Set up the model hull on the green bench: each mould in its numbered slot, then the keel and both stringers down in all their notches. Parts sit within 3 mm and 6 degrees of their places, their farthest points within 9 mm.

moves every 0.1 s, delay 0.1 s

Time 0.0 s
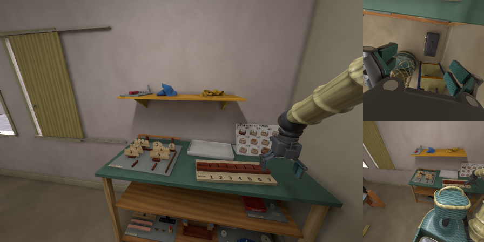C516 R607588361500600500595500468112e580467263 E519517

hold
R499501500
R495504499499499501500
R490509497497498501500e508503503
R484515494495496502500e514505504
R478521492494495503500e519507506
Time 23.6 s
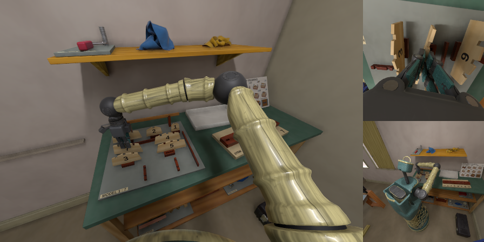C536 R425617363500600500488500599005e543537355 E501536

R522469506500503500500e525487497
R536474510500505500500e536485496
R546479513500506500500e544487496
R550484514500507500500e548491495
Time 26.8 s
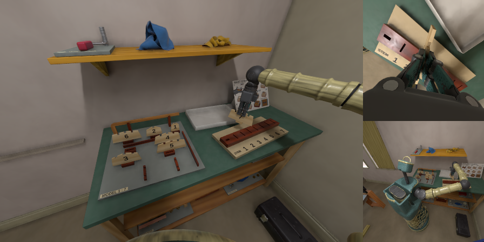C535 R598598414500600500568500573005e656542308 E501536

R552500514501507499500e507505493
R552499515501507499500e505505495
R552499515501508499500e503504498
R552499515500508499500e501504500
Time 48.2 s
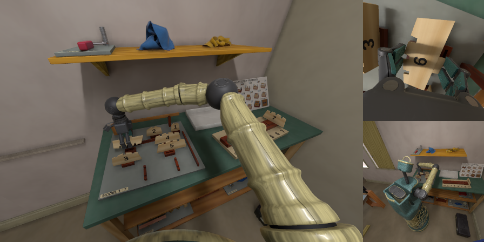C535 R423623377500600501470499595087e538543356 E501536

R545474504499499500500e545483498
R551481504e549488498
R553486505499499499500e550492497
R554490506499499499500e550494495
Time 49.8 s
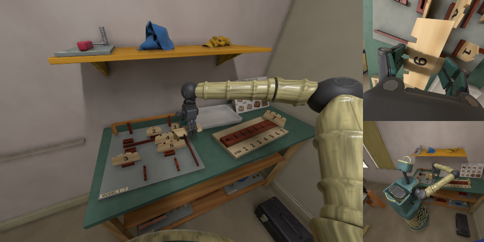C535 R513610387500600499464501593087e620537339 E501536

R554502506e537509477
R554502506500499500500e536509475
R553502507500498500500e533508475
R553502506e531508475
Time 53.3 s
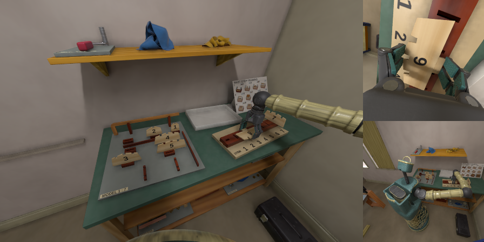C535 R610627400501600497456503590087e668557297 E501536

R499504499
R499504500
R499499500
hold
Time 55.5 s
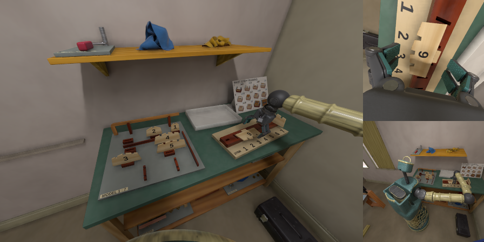C535 R612618395489597523457475587105e678560277 E501536

R505506489518500508500
R505506489518500508500
R504507489518500509500
R504507490517500509500
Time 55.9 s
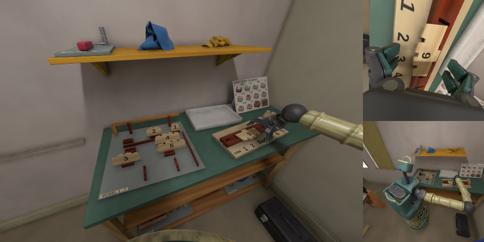C535 R614620390478586547462448577105e684570257 E501536

R504507490515500508460
R503506492512500506460
R502504494509500504460
R501502497505500502460
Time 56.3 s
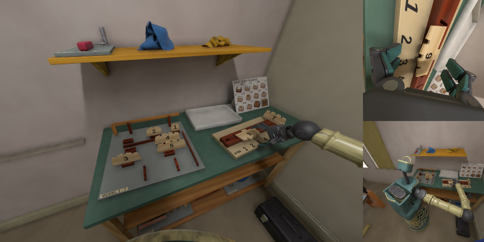C535 R616623386469570564469429563090e687577241 E501536

R500500498502500501460
hold
R499500500
hold
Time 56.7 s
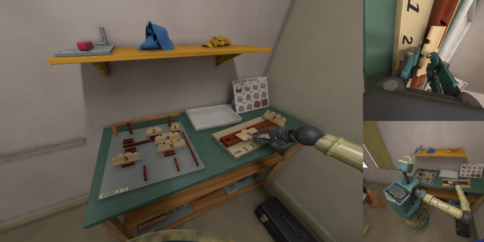C535 R616623385467566568471425559025e687578238 E501536

hold
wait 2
R498503504
R496507508
R494509509
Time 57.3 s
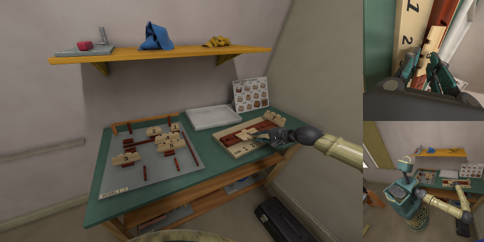C535 R616624386467566568471425559025e687578239 E501536

R494509509500499500500
R495508509
R496507509
R496501507
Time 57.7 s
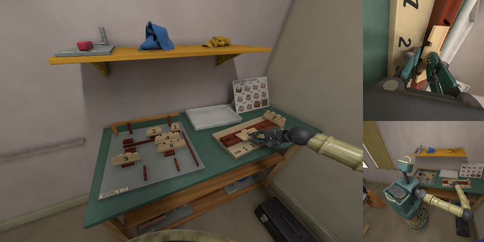C535 R614628390467566567471425559025e687577244 E501536

R497494504
R498488503
R498486502
R497486503
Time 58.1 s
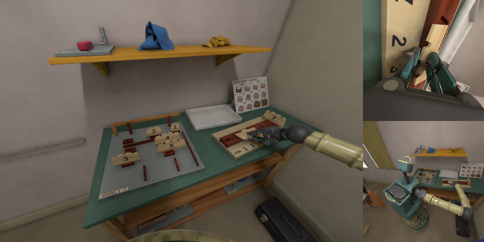C535 R613627392467566567471425559025e686576247 E501536

R497486503
R497486504
R497487505
R497488506
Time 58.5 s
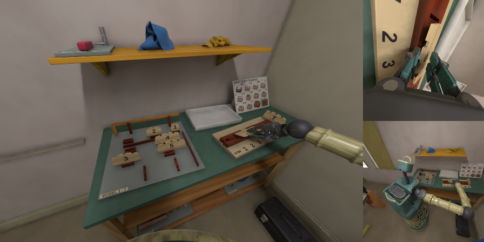C535 R612621394467566567470425559025e686574248 E501536

R497489505500500500474
R499496500
R501504496
R502505496
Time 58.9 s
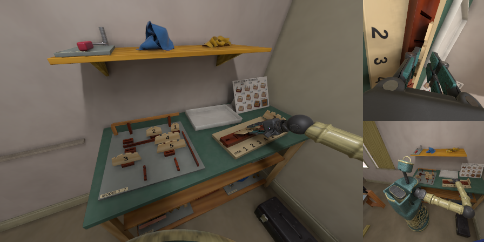C535 R611617395467566567470425559025e686573250 E501536

hold
hold
hold
hold
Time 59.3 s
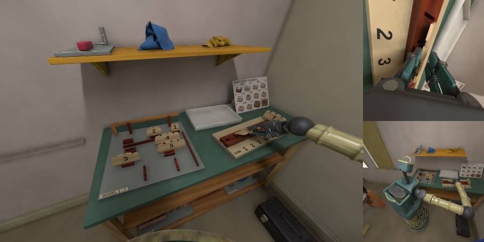C535 R612618394467566567471425559012e686574248 E501536

hold
hold
hold
R500491500
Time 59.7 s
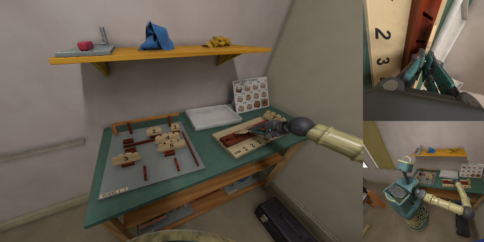C535 R612618395466565568471424558006e686574248 E501536

R500479500498501499500
R503472503497505498500
R507472506496509498500
R511478509494512498500e498493515
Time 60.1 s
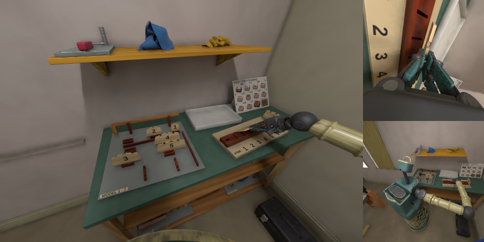C535 R613611395469567567472426561005e686573249 E501536

R515484512492515497500
R516490513491516497500
R516492513491517498500
R516494512491517498500
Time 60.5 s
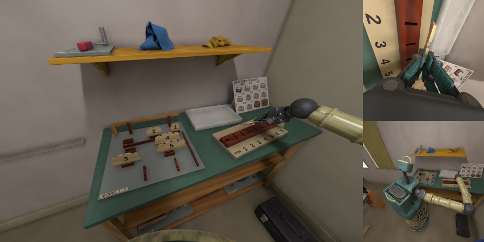C535 R619603400485575564483434574005e684569257 E501536

R516495512491517499500
R516496512491517499500
R516496512491517500500
R516496512491517501500
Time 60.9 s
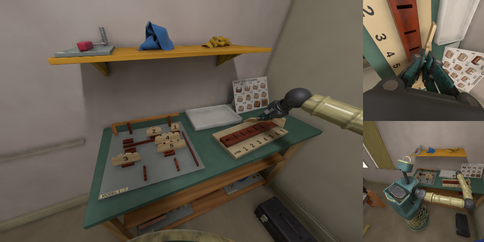C535 R626601405501584555503445584005e681563267 E501536

R515497512491517501500
R515497512491517501500
R516497512491517502500e489493526
R516496512492517503500e489493524
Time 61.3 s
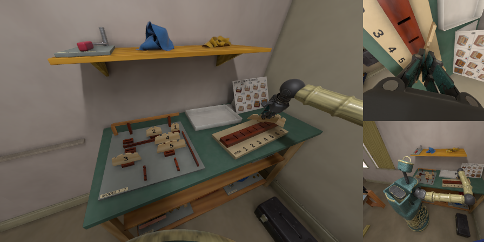C535 R633600410512590541526457587005e677557277 E501536

R516497512492517503500
R515496512492516504500
R514498511492517504500
R515498511493517504500
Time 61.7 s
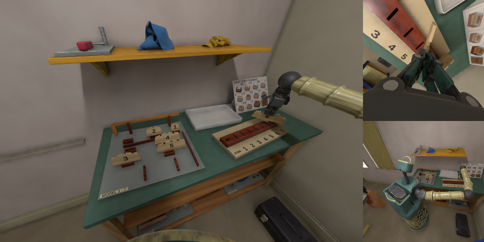C535 R641598416515596526549470582005e672554287 E501536

R515498512494516505500
R515498512494516506500e488498522
R515499512494517506500e488500521
R515502512494517506500e488501519
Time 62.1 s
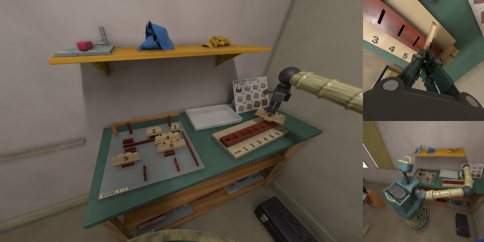C535 R648598421512599512570484569005e667551296 E501536

R514505512495516506500
R512510510496514506500
R510514508497512505500
R507517505498508503500
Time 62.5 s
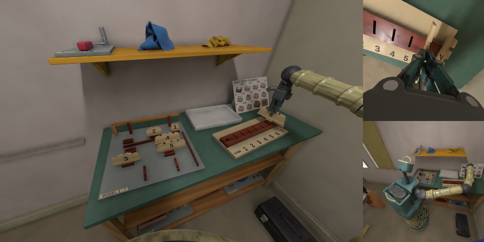C535 R654601426503600502586496551005e662552305 E501536

R503517503499504501500
R500510501
R499502500501500500500
hold
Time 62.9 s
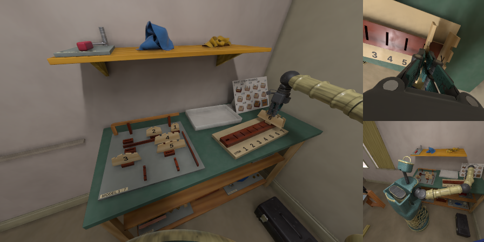C536 R656608428500600499590500544005e660554307 E501536

hold
hold
hold
R499499500499500501500
R498499501
